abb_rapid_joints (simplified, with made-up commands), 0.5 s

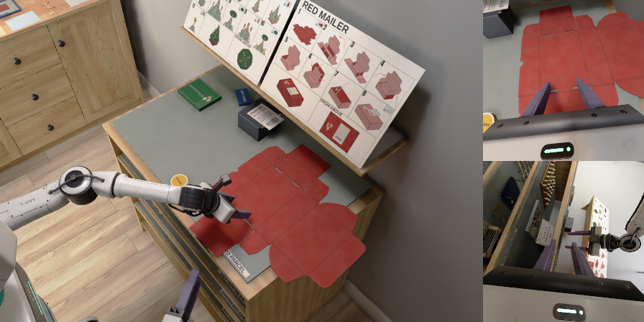R joints 49 62 -87 123 -60 -31 26, 507 -94 18, 79 62 -4, -1 8 100, 40. L joints 96 -4 -99 43 -111 66 60, 735 14 53, 61 7 -79, 11 -99 0, 67. Torso joints 209. Base. Camera 319 -592 1190, 36 51 -78, 81 -58 -1
T_ROB_R: MoveAbsJ [48.9,62.0,-87.3,123.0,-60.4,-30.8,25.8], v10, fine, tool0;
T_ROB_R: g_MoveTo 40.2;
T_ROB_L: MoveAbsJ [96.2,-3.8,-99.1,43.4,-110.9,66.5,60.1], v10, fine, tool0;
T_ROB_L: g_MoveTo 66.5;
Set_torso [208.8];
Set_base [0.0,0.0,0.0];

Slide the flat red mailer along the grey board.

T_ROB_R: MoveAbsJ [45.2,57.5,-85.8,118.4,-64.8,-34.8,31.4], v40, fine, tool0;
T_ROB_L: MoveAbsJ [94.3,-4.7,-99.7,41.0,-111.5,64.5,59.6], v40, fine, tool0;
Set_base [0.0,-0.1,0.0];
